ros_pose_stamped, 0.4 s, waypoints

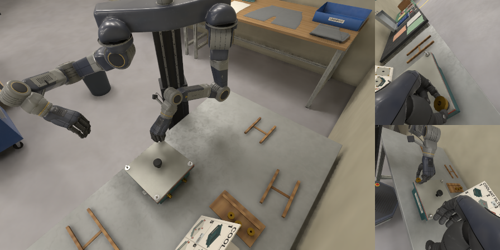R 267 -436 322, 0 -1 -100, 26 97 -1, 40, tips 15 19 124, 21 74 126, 4 74 125, -13 75 122, -28 76 109. L 240 -135 129, 0 0 -100, -60 80 0, 12, tips 17 -29 124, 15 -67 125, 7 -45 70, -10 -42 63, -22 -41 56. Base. Camera 855 -88 916, -64 10 -76, 22 97 -5
right_pose: {position: {x: 0.2668, y: -0.4359, z: 0.3216}, orientation: {x: -0.132, y: -0.991, z: 0.003, w: 0.000}}
right_gripper: {position: 0.0397}
right_thumb: {thumb_x: 0.0150, thumb_y: 0.0192, thumb_z: 0.1244}
right_index: {index_x: 0.0213, index_y: 0.0742, index_z: 0.1256}
right_middle: {middle_x: 0.0043, middle_y: 0.0736, middle_z: 0.1254}
right_ring: {ring_x: -0.0130, ring_y: 0.0747, ring_z: 0.1220}
right_little: {little_x: -0.0276, little_y: 0.0761, little_z: 0.1093}
left_pose: {position: {x: 0.2405, y: -0.1354, z: 0.1290}, orientation: {x: 0.314, y: -0.949, z: 0.000, w: 0.002}}
left_gripper: {position: 0.0119}
left_thumb: {thumb_x: 0.0168, thumb_y: -0.0293, thumb_z: 0.1238}
left_index: {index_x: 0.0150, index_y: -0.0675, index_z: 0.1253}
left_middle: {middle_x: 0.0068, middle_y: -0.0449, middle_z: 0.0699}
left_ring: {ring_x: -0.0097, ring_y: -0.0421, ring_z: 0.0625}
left_little: {little_x: -0.0217, little_y: -0.0411, little_z: 0.0559}
base: {forward: 0.0000, left: 0.0000, turn_left: 0.000}

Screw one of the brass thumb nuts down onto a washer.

right_pose: {position: {x: 0.2666, y: -0.4357, z: 0.3216}, orientation: {x: -0.132, y: -0.991, z: 0.003, w: 0.000}}
right_gripper: {position: 0.0398}
right_thumb: {thumb_x: 0.0152, thumb_y: 0.0190, thumb_z: 0.1244}
right_index: {index_x: 0.0213, index_y: 0.0737, index_z: 0.1256}
right_middle: {middle_x: 0.0043, middle_y: 0.0735, middle_z: 0.1253}
right_little: {little_x: -0.0280, little_y: 0.0766, little_z: 0.1093}
left_pose: {position: {x: 0.2402, y: -0.1352, z: 0.1289}, orientation: {x: 0.314, y: -0.950, z: 0.000, w: 0.002}}
left_gripper: {position: 0.0000}
left_thumb: {thumb_x: 0.0108, thumb_y: -0.0411, thumb_z: 0.1207}
left_index: {index_x: 0.0199, index_y: -0.0550, index_z: 0.1216}
left_middle: {middle_x: 0.0067, middle_y: -0.0450, middle_z: 0.0692}
left_ring: {ring_x: -0.0097, ring_y: -0.0421, ring_z: 0.0627}
left_little: {little_x: -0.0209, little_y: -0.0412, little_z: 0.0551}
base: {forward: -0.0002, left: -0.0002, turn_left: 0.000}
